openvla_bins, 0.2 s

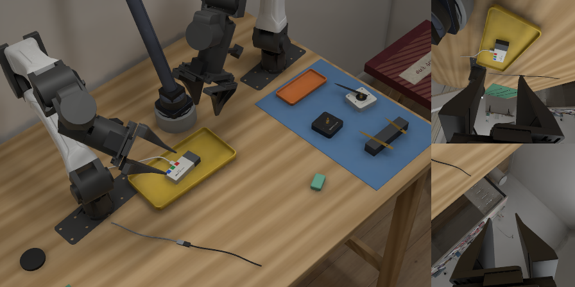R -91 32 1134, 90 41 12, 41 -91 0, 40. L -17 -83 1345, -28 88 38, 79 44 -43, 54. Camera 1071, -7 -67 -74

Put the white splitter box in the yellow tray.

done
